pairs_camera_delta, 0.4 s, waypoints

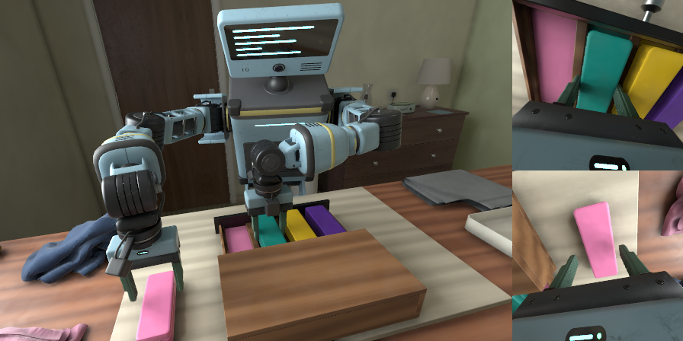R -192 228 501, 5 92 40, -97 14 -20, 76. L 35 161 674, 4 92 40, 98 -13 18, 58. Base. Camera 1277, -5 -92 -39

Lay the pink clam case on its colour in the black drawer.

R: position x=+0 y=+0 z=+0 | L: position x=+0 y=+0 z=+0 rotation rx=+0.0 ry=+0.0 rz=-0.1 grip=+15 | base forward=+0 left=+0 turn_left=+0.0
